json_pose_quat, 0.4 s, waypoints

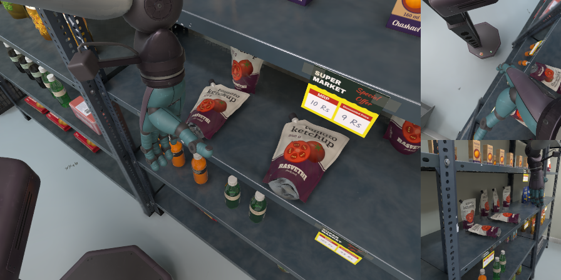R 18 -411 1181, -67 -37 -65, 43 52 -74, 96, tips 15 -36 106, 21 129 107, 4 130 108, -13 131 105, -31 124 85. Camera -241 -441 1583, 60 -4 -80, -12 -99 -5
{"arm": {"position": [0.018, -0.411, 1.181], "rotation": [0.258, -0.362, -0.832, 0.333], "gripper": 0.096, "thumb": [0.015, -0.036, 0.106], "index": [0.021, 0.129, 0.107], "middle": [0.004, 0.130, 0.108], "ring": [-0.013, 0.131, 0.105], "little": [-0.031, 0.124, 0.085]}}

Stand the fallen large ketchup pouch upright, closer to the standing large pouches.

{"arm": {"position": [0.016, -0.418, 1.149], "rotation": [0.188, -0.641, -0.673, 0.318], "thumb": [0.015, -0.037, 0.106], "middle": [0.004, 0.129, 0.109], "ring": [-0.013, 0.131, 0.104], "little": [-0.031, 0.125, 0.084]}}
